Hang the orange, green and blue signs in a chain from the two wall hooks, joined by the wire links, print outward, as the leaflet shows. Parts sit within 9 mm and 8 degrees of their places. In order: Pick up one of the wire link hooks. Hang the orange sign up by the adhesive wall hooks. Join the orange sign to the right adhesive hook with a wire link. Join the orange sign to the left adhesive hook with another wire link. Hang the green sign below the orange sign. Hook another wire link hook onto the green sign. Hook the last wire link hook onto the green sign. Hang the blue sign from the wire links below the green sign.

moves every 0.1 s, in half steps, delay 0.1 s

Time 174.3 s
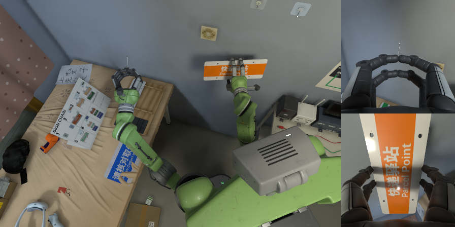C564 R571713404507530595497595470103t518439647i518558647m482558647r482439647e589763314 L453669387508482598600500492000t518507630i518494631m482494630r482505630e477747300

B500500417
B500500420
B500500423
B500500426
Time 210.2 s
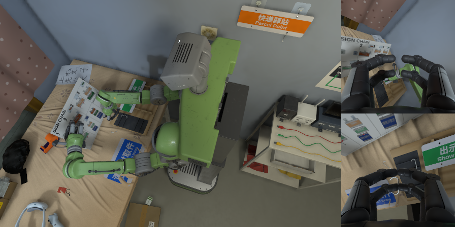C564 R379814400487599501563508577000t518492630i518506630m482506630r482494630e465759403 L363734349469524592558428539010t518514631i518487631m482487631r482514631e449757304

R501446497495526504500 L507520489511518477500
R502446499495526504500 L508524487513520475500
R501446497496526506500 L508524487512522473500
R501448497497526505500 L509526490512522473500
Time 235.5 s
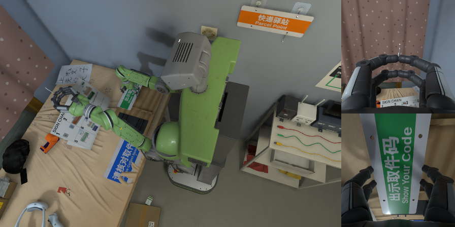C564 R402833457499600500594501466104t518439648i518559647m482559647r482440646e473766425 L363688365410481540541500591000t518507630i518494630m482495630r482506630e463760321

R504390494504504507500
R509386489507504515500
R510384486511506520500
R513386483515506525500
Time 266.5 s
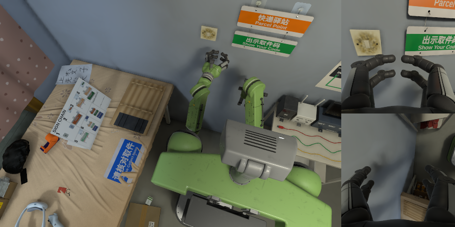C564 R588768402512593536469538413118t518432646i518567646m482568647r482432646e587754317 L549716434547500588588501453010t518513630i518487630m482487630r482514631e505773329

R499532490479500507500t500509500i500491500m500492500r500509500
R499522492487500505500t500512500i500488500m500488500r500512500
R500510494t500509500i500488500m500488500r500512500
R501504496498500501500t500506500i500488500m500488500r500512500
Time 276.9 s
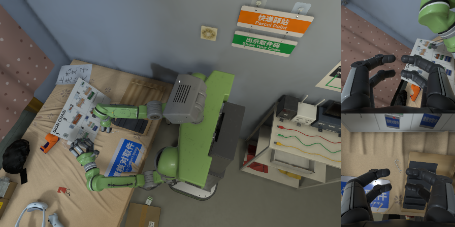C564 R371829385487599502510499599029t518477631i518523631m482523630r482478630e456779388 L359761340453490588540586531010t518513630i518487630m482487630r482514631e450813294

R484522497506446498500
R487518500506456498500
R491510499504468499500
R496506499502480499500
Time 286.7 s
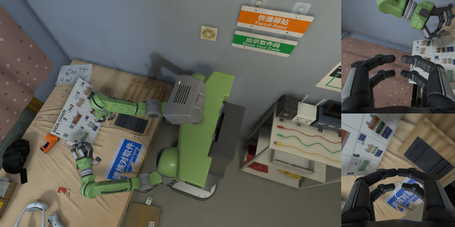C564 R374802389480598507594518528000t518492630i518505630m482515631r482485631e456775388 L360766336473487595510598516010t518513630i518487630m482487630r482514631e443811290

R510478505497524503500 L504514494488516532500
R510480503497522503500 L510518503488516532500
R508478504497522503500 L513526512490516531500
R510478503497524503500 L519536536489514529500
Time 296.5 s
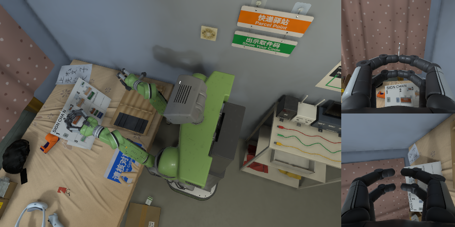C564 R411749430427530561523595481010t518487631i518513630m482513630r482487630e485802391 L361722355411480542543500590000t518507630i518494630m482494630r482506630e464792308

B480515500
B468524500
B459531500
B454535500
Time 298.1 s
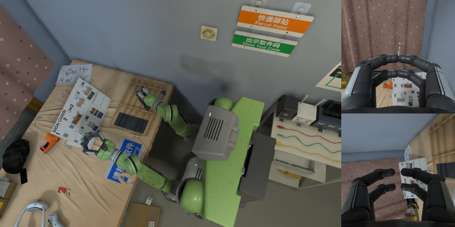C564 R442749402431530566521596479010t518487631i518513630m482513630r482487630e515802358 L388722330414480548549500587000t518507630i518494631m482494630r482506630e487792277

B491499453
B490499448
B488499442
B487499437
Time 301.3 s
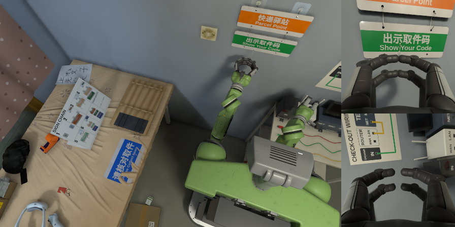C564 R660749374564530571480595478010t518487631i518513630m482513630r482487630e619802301 L587722426545481587589500455000t518507630i518494631m482494630r482506630e536791326

hold
hold
hold
hold
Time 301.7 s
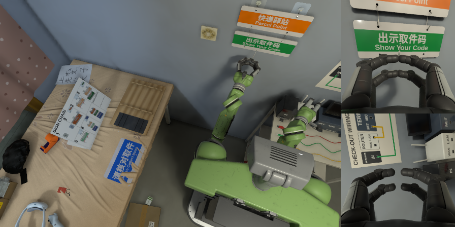C564 R661749374564530571480595478010t518487631i518513630m482513630r482487630e619802301 L588722426545481587589500454000t518507630i518494631m482494630r482506630e536792326

L503500492496500502500
L508500488493498503500
L515500483489498505500
L516502481485498506500
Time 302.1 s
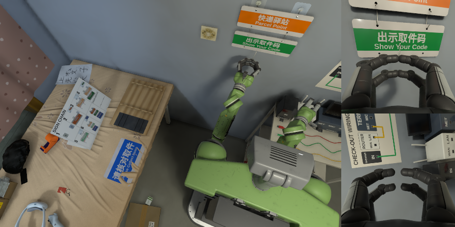C564 R661749374564530571480595478010t518487631i518513630m482513630r482487630e619802301 L589722425545484588589500454000t518507630i518494631m482494630r482506630e538791327

L516504481483496507500
L516502481486496508500
L516502481486498508500
L516504481483498507500
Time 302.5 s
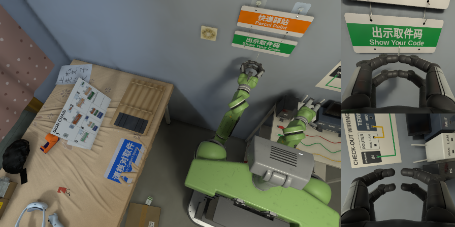C564 R661749374564530571480595478010t518487631i518513630m482513630r482487630e619802301 L592723421543496590590499456000t518507630i518494631m482494630r482506630e542789328

L516504481483496507500
L516502481485496506500
L516502481485498506500
L516502481483498507500
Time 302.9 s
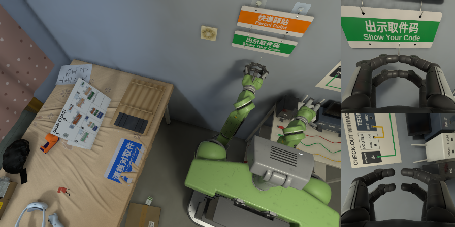C564 R661749374564530571480595478010t518487631i518513630m482513630r482487630e619802301 L596725418541508591591499459000t518507630i518494631m482494630r482506630e546785330

L516502481483496507500
L518502480485496506500
L518502480485498506500
L516502481483498507500
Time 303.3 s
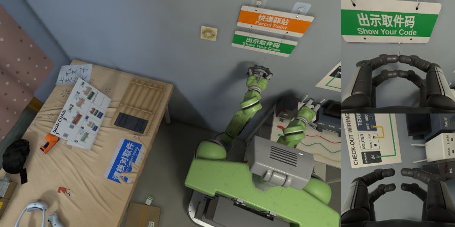C564 R661749374564530571480595478010t518487631i518513630m482513630r482487630e619802301 L600726414538520590592499461000t518507630i518494631m482494630r482506630e552781332

L515504483483496507500
L516504481486496508500
L516504481486498508500
L516502481485498506500
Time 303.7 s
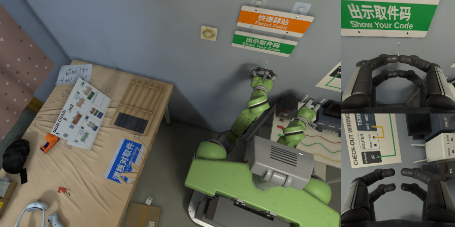C564 R661749374564530571480595478010t518487631i518513630m482513630r482487630e619802301 L603727410535532588593499463000t518507630i518494631m482494630r482506630e557776333

L516502481483498507500
L517502482483496507500e527476508
L516502485485496506500e528478510
L518502491487498505500
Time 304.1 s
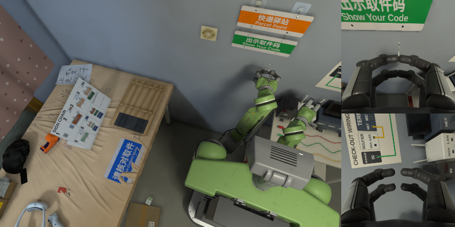C564 R661749374564530571480595478010t518487631i518513630m482513630r482487630e619802301 L607729407531545584594500466000t518507630i518494631m482494630r482506630e562770334

L517502506489498505500e519480516
L517500521493498503500e522488528
L513500531e522496532
L510500530e515498526
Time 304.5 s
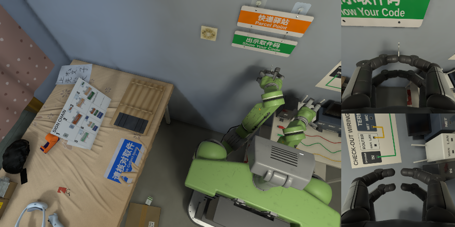C564 R661749374564530571480595478010t518487631i518513630m482513630r482487630e619802301 L610729409528550582594500467000t518507630i518494631m482494630r482506630e567767338

L505498517e507500517
hold
hold
L497498497
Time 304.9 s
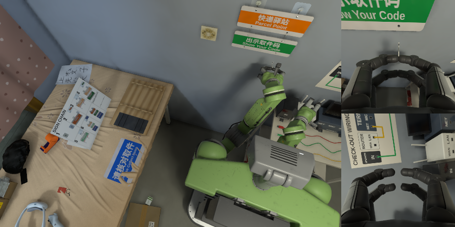C564 R661749374564530571480595478010t518487631i518513630m482513630r482487630e619802301 L612729413528550582594500467000t518507630i518494631m482494630r482506630e568767340

hold
L502498504496500502500
L503496507489500505500
L503490512483500505500
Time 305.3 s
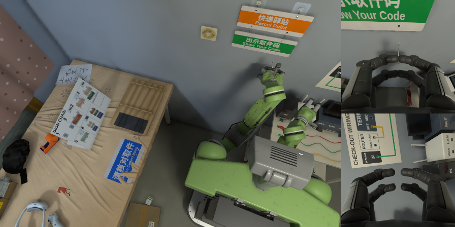C564 R661749374564530571480595478010t518487631i518513630m482513630r482487630e619802301 L612729413528552581594500467000t518507630i518494631m482494630r482506630e568764341

L504486516477500507500
L506484519473500509500
L506484519473500509500
L504486520473500509500
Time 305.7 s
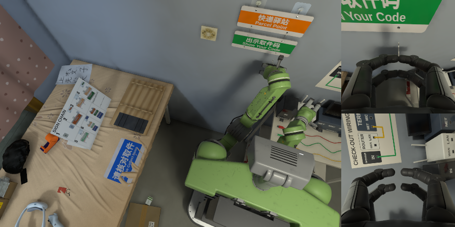C564 R661749374564530571480596478010t518487631i518513630m482513630r482487630e619802301 L614727418523569569595500467000t518507630i518494631m482494630r482506630e568748346

L503486518473500509500i500507496
L503486518475500508500
L504486516477500507500
L503488514483500507500
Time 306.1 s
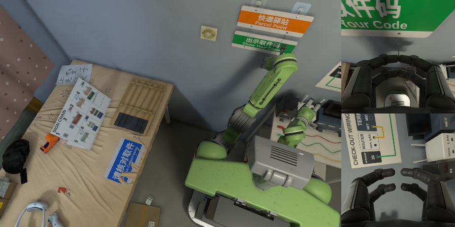C564 R661749374564530571480596478010t518487631i518513630m482513630r482487630e619802301 L615725421519581556595500468000t518507630i518494631m482494630r482506630e568731350

L503488512491500504500
L504488509
L500486504
L498488501
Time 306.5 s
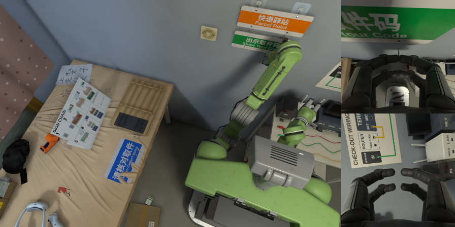C564 R661749374564530571480595478010t518487631i518513630m482513630r482487630e619802301 L616723424516585550595501468000t518507630i518494631m482494630r482506630e568724352

L497486499e505494507
L499490498504500498500e505504507
L499496498507500497500e505520502
L498502496513500495500
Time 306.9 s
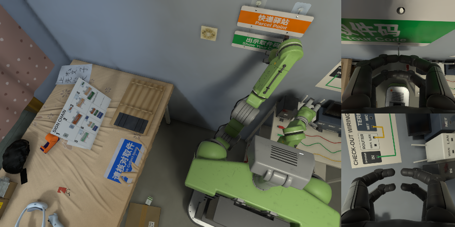C564 R661749374564530571480595478010t518487631i518513630m482513630r482487630e619802301 L615721424517584552595501468000t518507630i518494631m482494630r482506630e569725352

L498506494519500492500
L495508493522500491500
L495510493523500493500
L496510495523500493500
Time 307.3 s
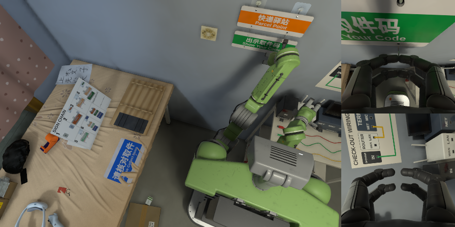C564 R661749374564530571480595478010t518487631i518513630m482513630r482487630e619802302 L615722424522575563595500468000t518507630i518494631m482494630r482506630e570739351

L498512494523500493500
L498512494523498493500
L498510494523498493500
L498510496522500491500
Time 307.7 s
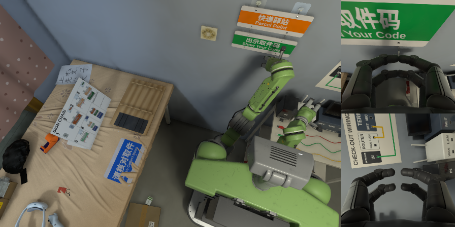C564 R661749374564530571480595478010t518487631i518513630m482513630r482487630e619802301 L615724423525562574595500468000t518507630i518494631m482494630r482506630e571753348

L497510499522500491500
Re500500500 L497508499523500493500e487554479
L499508498525500492500
L499510498525500492500
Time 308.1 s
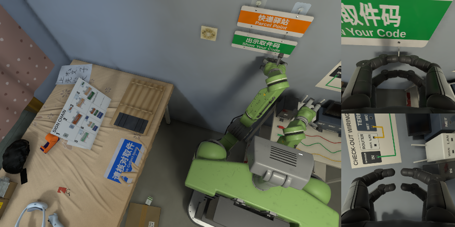C564 R661749374564530571480595478010t518487631i518513630m482513630r482487630e619802301 L615726423529547583595500468000t518507630i518494631m482494630r482506630e569765345

L497510499523500493500
L498510501520500492500
L500508500520500492500
L500506500519498492500
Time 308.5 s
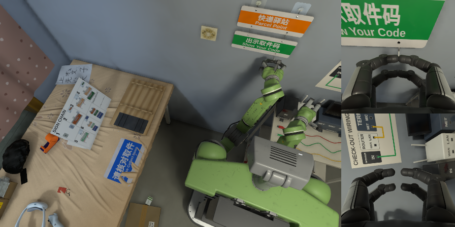C564 R661749374564530571480595478010t518487631i518513630m482513630r482487630e619802301 L615728424531531590595499468000t518507630i518494631m482494630r482506630e567776342

L500504500517498495500
L500504500516500496500
L498504501515500494500
L498504501517500493500
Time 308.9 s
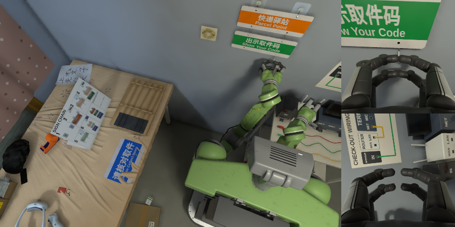C564 R661749374564530571480595478010t518487631i518513630m482513630r482487630e619802301 L616728424532519593595499468000t518507630i518494631m482494630r482506630e566783340

L499504503519500492500
L501506502519500494500
L499504503519500494500
L501504502519500494500
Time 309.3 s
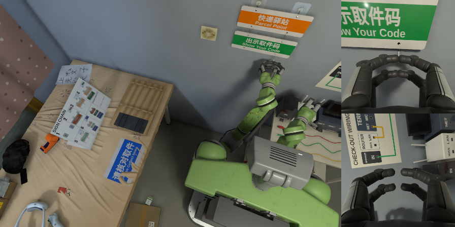C564 R661749374564530571480595478010t518487631i518513630m482513630r482487630e619802301 L616729425532506594595499468000t518507630i518494631m482494630r482506630e563791338

L499506503520500492500
L502508504522500491500
L500508504525500492500
L500508504527500491500
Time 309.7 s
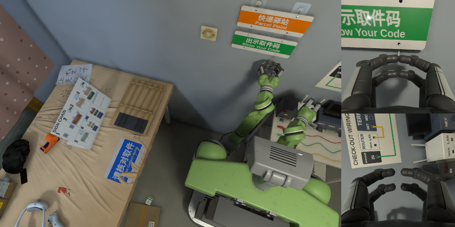C564 R661749374564530571480595478010t518487631i518513630m482513630r482487630e619802301 L616730426532490594595499468000t518507630i518494631m482494630r482506630e560798336

L500508506528500489500
L503510507528500489500
L503508507529500491500i500508495
L500506506525500492500
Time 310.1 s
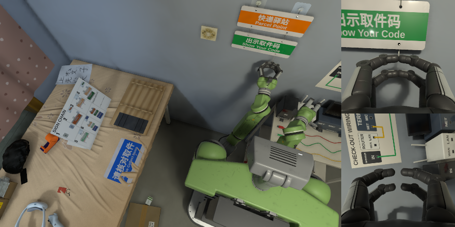C564 R661749374564530571480595478010t518487631i518513630m482513630r482487630e619802301 L617732428531470590594498467000t518507630i518494631m482494630r482506630e557806334

L500504504519500492500
L501502502513500495500
hold
hold
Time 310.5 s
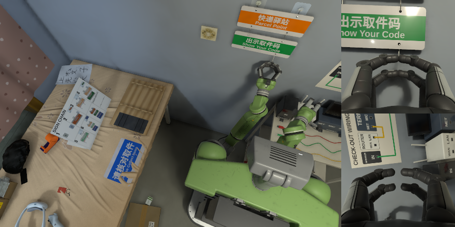C564 R661749374564530571480595478010t518487631i518513630m482513630r482487630e619802301 L617732429529458586594499467000t518507630i518494631m482494630r482506630e557809334

hold
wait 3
L497498499
hold
hold
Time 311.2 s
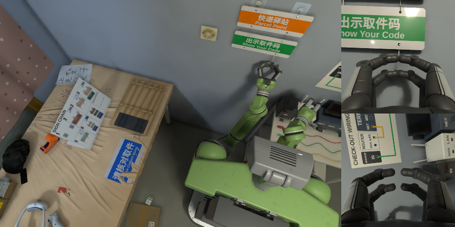C564 R661749374564530571480595478010t518487631i518513630m482513630r482487630e619802301 L617732429529458586594499467000t518507630i518494631m482494630r482506630e557809335

hold
L500504504496500502500
L505510511494500502500
L506510515494500502500
L504508516496500502500
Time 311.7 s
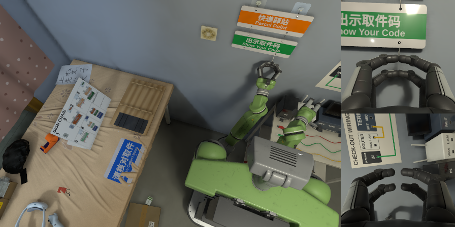C564 R661749374564530571480595478010t518487631i518513630m482513630r482487630e619802301 L618734430530460587594499467000t518507630i518494631m482494630r482506630e557808335

L503508514496500502500
L503506512496500502500t500497498i500506496m500506497r500494497
L500502506t500499499i500502499m500502499r500498499
Lt500501500i500499500m500499500r500501500
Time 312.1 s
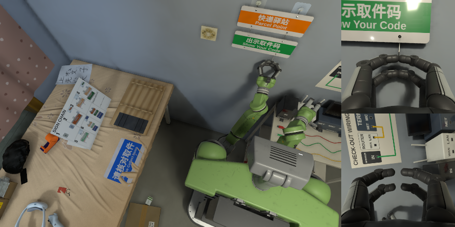C564 R661749374564530571480595478010t518487631i518513630m482513630r482487630e619802301 L619735434530463588595499467000t518507630i518494631m482494630r482506630e558807337

Li500498500
Lt500502500i500497500m500498500r500502500
Lt500506500i500493500m500494500r500506500
Li500493500m500494500r500506500
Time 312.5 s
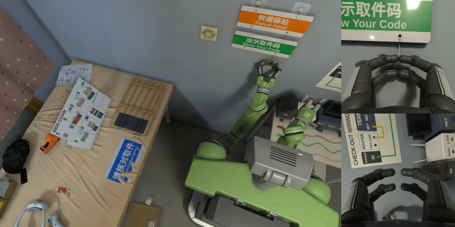C564 R661749374564530571480595478010t518487631i518513630m482513630r482487630e619802301 L619735434530463588594499467001t518509630i518492631m482492630r482508631e558807337

Li500495500r500505500
hold
hold
L498500494
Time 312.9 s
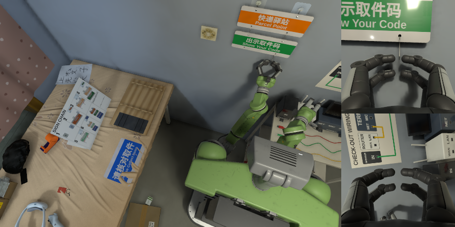C564 R661749374564530571480595478010t518487631i518513630m482513630r482487630e619802301 L619735434530463588594499467011t518514630i518486631m482487630r482514631e558807337

L493506483
L490512470
L486514460
R497500499t500497500i500503500m500503500r500497500 L481514454
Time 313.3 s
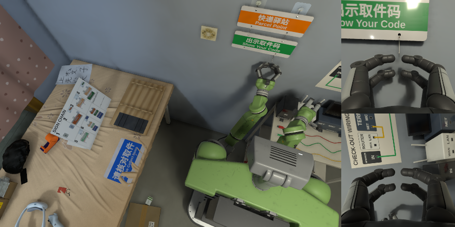C564 R661749374564530571480595478010t518487631i518513630m482513630r482487630e619802301 L617738429530463588594499467011t518514630i518486631m482487630r482514631e555810333

R489508505495498504500t500492500i500508500m500509500r500492500 L474512441498500501500
R478518509488494507500t500487500i500514500m500514500r500487500 L463512435496502502500
R466528516479492513500t500484500i500517501m500517501r500483501 L437518463487506505500
R455538523474490515500t500485506i500518509m500518509r500482509 L413524499479512511500
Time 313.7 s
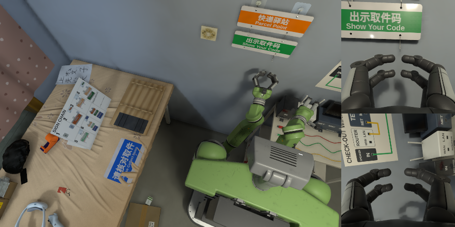C564 R657753376560539570476592470035t518474631i518525631m482525631r482475631e618800302 L609742418533468589594499465011t518514630i518486631m482487630r482514631e547814324

R449544527471490518500t500485513i500519516m500518516r500481516 L403528531473516513500
R447546530469488519500t500483514i500514512m500514512r500486512 L407528548471516514500
R449546529469488519500t500485509i500514507m500514507r500486507 L417524551473516513500i500501500
R451548529470488521500 L429520544475516512500
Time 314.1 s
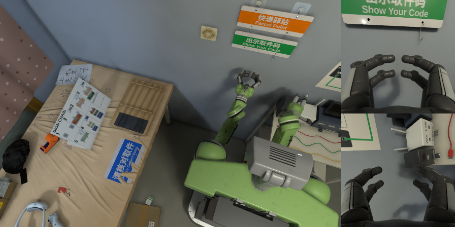C564 R644765383547563562467577446080t518451646i518548646m482548646r482452646e617793305 L588749428546491588589501453011t518514630i518486631m482487630r482514631e536810324

R451548529470488521500 L447512530480512510500
R451548529470486521500 L464508519487508505500
R449548527470486521500t500499500 L482504509493504503500
R451548529472488520500
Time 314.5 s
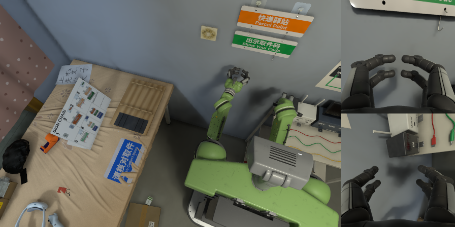C564 R635775388533580550463560429086t518449647i518551647m482551646r482449646e616785308 L582751432551500586586500449010t518514630i518487631m482487630r482514631e534807328

R451548529471488518500
R451548529471486518500
R455544527473488519500
R460538523477490518500
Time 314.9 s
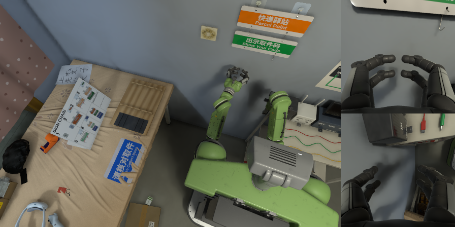C564 R624786394518593533463538415087t518448647i518551647m482551646r482449646e616778315 L582751432551501586586500449010t518514630i518487631m482487630r482514631e534807328

R470528517484492513500
R480518510489494509500e500484517
R491508504e500486504 Le502504504
Re500494500
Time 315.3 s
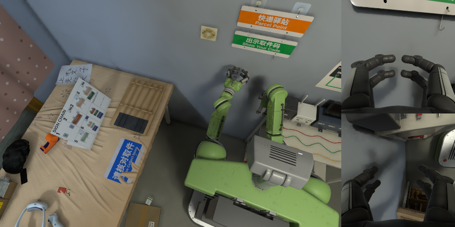C564 R619790397510596525464527411087t518448647i518551647m482551646r482449646e616773318 L582751432551501586586500449010t518514630i518487631m482487630r482514631e534806328

hold
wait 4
L501498497
hold
hold
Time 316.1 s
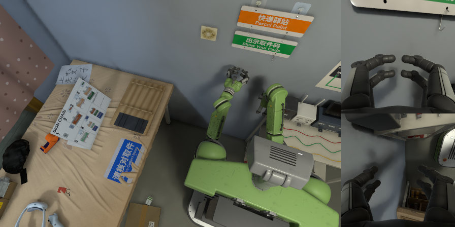C564 R619790397510596525464527411087t518448647i518551647m482551646r482449646e616774318 L582751432551501586586500449010t518514630i518487631m482487630r482514631e534807329

B500500504
B500500515
B500500531
B500500547
B500500560
